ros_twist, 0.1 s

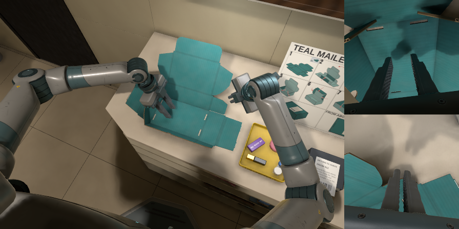R 657 -225 85, 33 27 -90, -69 -59 -43, 7. L 571 18 33, -5 -37 -93, 99 -12 0, 36. Base. Camera 145 -192 934, 41 19 -89, 27 -96 -9

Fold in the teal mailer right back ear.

right_twist: {linear: {x: 0.053, y: 0.036, z: -0.126}, angular: {x: 0.00, y: 0.00, z: 0.00}}
right_gripper: {position: 0.000}
left_twist: {linear: {x: 0.004, y: -0.005, z: -0.063}, angular: {x: 0.00, y: 0.00, z: 0.00}}
left_gripper: {position: 0.036}
cmd_vel: {linear: {x: 0.000, y: 0.000}, angular: {z: 0.00}}
